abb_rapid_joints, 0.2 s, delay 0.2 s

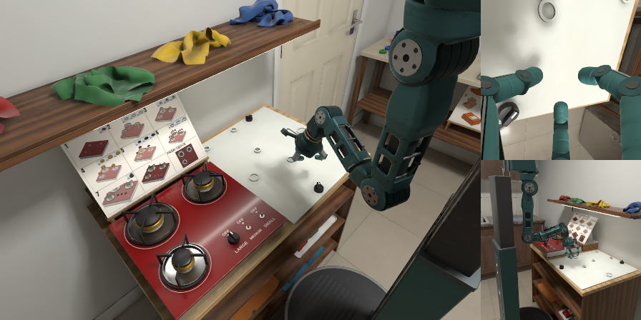R joints 24 -9 121 19 -92 83, 373 -147 118, 22 -49 -85, -39 -84 38, 46, tips 0 -32 152, 27 15 152, -27 15 152. Torso joints 783. Base. Camera -42 585 834, 55 -50 -67, -71 -70 -6
MoveAbsJ [23.6,-9.3,121.2,18.7,-92.4,82.6], vmax, fine, tool0;
g_MoveTo 45.9;
Set_thumb [0.0,-31.8,152.3];
Set_index [26.8,15.5,152.3];
Set_middle [-26.8,15.5,152.1];
Set_torso [783.1];
Set_base [0.0,0.0,0.0];

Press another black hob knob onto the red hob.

MoveAbsJ [32.5,-12.9,121.6,25.9,-87.4,103.2], vmax, fine, tool0;
g_MoveTo 46.2;
Set_thumb [0.0,-31.9,152.2];
Set_index [26.8,15.3,152.3];
Set_middle [-26.1,14.8,151.5];
Set_base [0.1,0.0,0.0];
